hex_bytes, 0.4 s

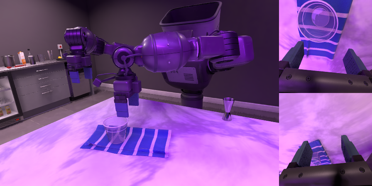R -265 154 759, 0 100 1, 44 -1 90, 69. L -53 228 562, 1 100 -2, 31 1 95, 93. Camera 348, -2 30 95, 100 6 0

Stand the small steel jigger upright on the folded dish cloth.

80380180080080080044740BA827DF7F6814803155
